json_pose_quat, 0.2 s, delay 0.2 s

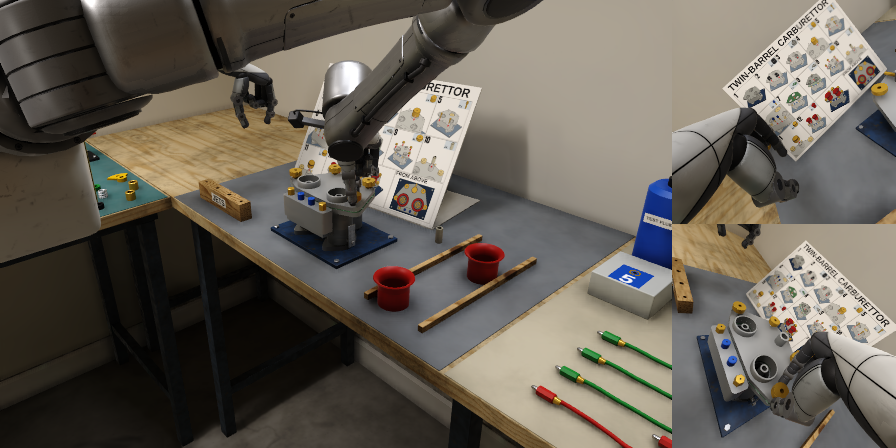R 584 -30 129, 0 -1 -100, 81 59 -1, 10, tips 15 32 134, 17 66 135, 7 48 68, -11 47 60. L 616 326 183, 0 0 -100, -99 11 0, 22, tips 14 -24 134, 17 -77 135, 7 -46 80, -11 -43 71. Base. Camera -51 -726 537, 58 68 -45, 76 -65 -2
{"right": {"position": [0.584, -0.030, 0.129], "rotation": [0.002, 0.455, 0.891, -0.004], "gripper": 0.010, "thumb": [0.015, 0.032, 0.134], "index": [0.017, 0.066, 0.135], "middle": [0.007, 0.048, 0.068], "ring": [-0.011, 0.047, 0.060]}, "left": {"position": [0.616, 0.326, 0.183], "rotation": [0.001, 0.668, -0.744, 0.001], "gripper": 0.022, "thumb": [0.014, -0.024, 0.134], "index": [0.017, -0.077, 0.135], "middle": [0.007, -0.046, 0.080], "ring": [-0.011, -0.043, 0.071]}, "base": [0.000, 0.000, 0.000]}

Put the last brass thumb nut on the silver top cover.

{"right": {"position": [0.584, -0.030, 0.125], "rotation": [0.002, 0.534, 0.845, -0.005], "gripper": 0.000, "thumb": [0.017, 0.049, 0.129], "index": [0.019, 0.052, 0.130], "ring": [-0.011, 0.046, 0.060]}, "left": {"index": [0.016, -0.077, 0.135], "middle": [0.007, -0.047, 0.080]}}
